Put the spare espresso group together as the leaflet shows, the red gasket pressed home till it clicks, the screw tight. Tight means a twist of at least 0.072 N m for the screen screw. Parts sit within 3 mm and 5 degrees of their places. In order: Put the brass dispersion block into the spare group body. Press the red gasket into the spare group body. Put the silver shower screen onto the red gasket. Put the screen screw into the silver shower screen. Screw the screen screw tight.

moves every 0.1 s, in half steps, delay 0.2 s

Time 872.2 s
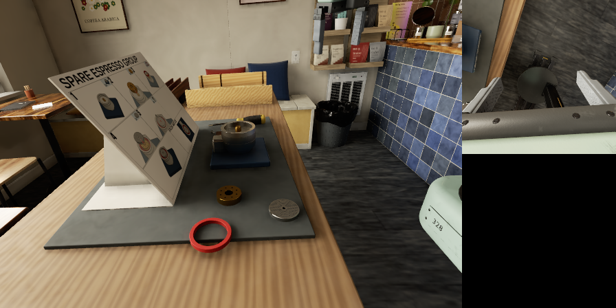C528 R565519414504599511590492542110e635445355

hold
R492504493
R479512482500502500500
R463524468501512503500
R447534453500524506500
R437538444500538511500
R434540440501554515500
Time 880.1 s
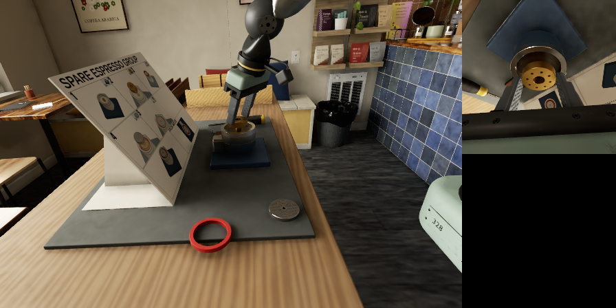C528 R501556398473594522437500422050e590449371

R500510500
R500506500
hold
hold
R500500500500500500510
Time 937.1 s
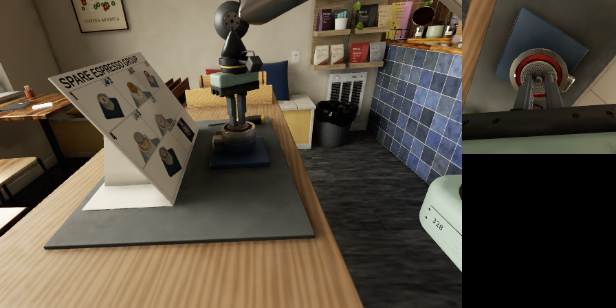C528 R501558398500600500429500430015e588474394

R500500500500400500500
R500500500500400500500
R500500500500398500500
R500502500500398500500
R500502500500400500500e505534517
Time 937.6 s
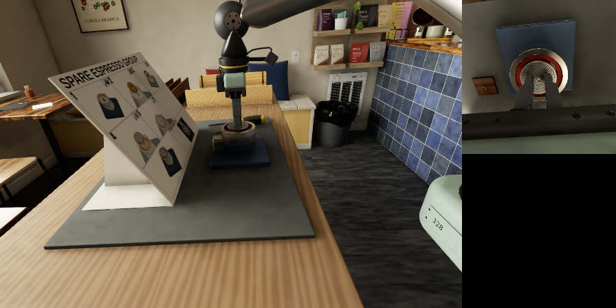C528 R501558398500600500519500402015e590483400

R500500500500400500500
R500500500500400500500
R500500500502400501500e502530513
R500500500500400500500
R500500500500400500500e500500500
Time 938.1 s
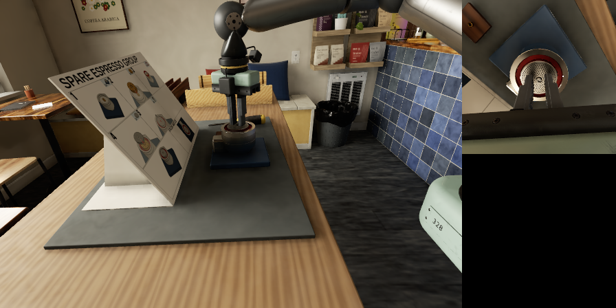C528 R501558399500600500592500461015e591491404

R498500499500400500500
R501500498500400500500e500500500
R500502500500400500500e501496498
R500500500500400500500
R500500500500406500500
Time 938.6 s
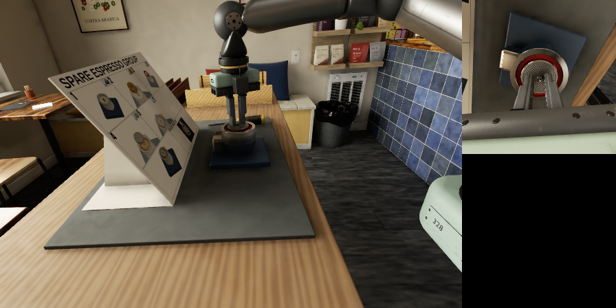C528 R501558399500600500584500554015e591492404

R500500500500442500500
hold
hold
hold
R500500500500500500485
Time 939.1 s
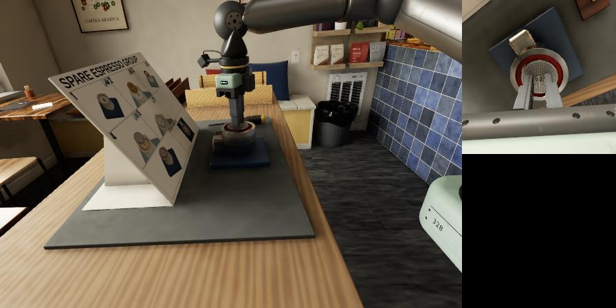C528 R501558398500600500543500590015e591495405

hold
hold
hold
R500500500500508500500
R500500500500544500500
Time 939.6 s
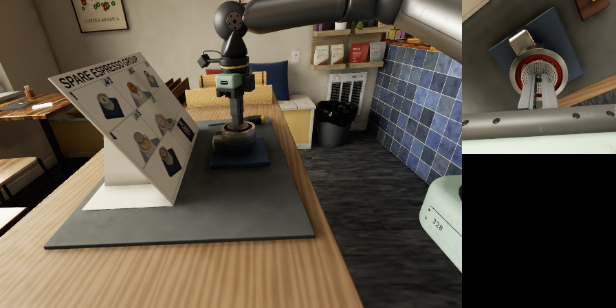C528 R501558399500600500543500590007e591495405

R498500499500582500500
R498500499500598500500
R500500500500600500500
R500500500500600500500e500476489
R500500500502600501500
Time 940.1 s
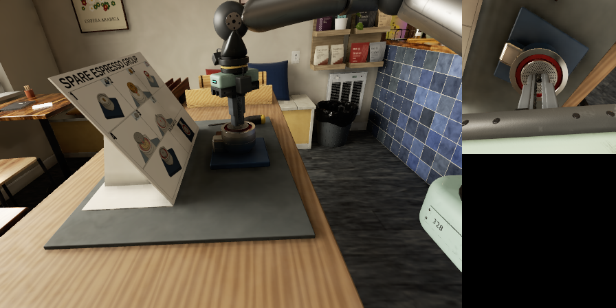C528 R501558398500600500592500539007e590488403

R500500500502600501500
R500500500500600500500
R500500500500600500500
R500500500500600500500
R500500500500600500500
